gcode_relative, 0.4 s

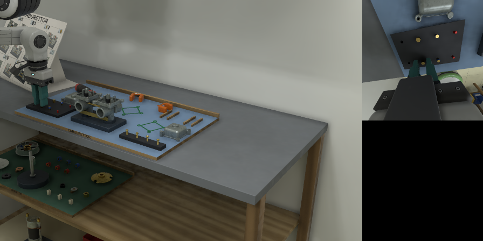R 592 221 46, 0 0 -100, -1 -100 0, 21. Base. Camera -581 -1080 705, 78 48 -39, 53 -85 2

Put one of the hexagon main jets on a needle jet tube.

G91 G1 X0.3 Y0.3 Z-6.2
